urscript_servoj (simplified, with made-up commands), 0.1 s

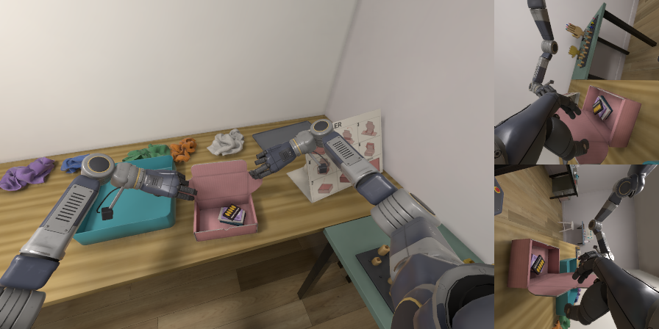R joints 37 66 -65 48 119 -88 -140, 593 -145 202, 45 57 -69, -66 73 18, 47, tips 15 16 124, 24 78 125, 7 78 125, -10 40 66, -21 39 60. L joints 41 56 -62 70 100 -80 -108, 550 113 180, 39 -37 -84, 44 88 -19, 47, tips 15 -16 124, 24 -78 126, 7 -77 125, -10 -40 66, -22 -39 59. Torso joints 631. Base. Head -10 43. Camera 115 -15 697, 71 -13 -69, -18 -98 0
right: servoj([0.6416, 1.1453, -1.1270, 0.8445, 2.0758, -1.5300, -2.4363])
right: rq_move(131)
right: set_thumb([0.015, 0.016, 0.124])
right: set_index([0.024, 0.078, 0.125])
right: set_middle([0.007, 0.078, 0.125])
right: set_ring([-0.010, 0.040, 0.066])
right: set_little([-0.021, 0.039, 0.060])
left: servoj([0.7192, 0.9758, -1.0821, 1.2286, 1.7525, -1.3912, -1.8888])
left: rq_move(130)
left: set_thumb([0.015, -0.016, 0.124])
left: set_index([0.024, -0.078, 0.126])
left: set_middle([0.007, -0.077, 0.125])
left: set_ring([-0.010, -0.040, 0.066])
left: set_little([-0.022, -0.039, 0.059])
set_torso([0.631])
set_base([0.000, 0.000, 0.0000])
set_head([-0.1812, 0.7579])

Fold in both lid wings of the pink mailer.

right: servoj([0.5856, 1.1277, -1.1270, 0.7716, 2.0654, -1.5084, -2.4872])
right: set_thumb([0.014, 0.016, 0.124])
right: set_middle([0.007, 0.077, 0.125])
left: servoj([0.6899, 0.9988, -1.0301, 1.1313, 1.8304, -1.4668, -2.0942])
left: set_thumb([0.015, -0.015, 0.125])
left: set_middle([0.006, -0.078, 0.125])
set_base([0.000, 0.000, -0.0004])
set_head([-0.1825, 0.7583])
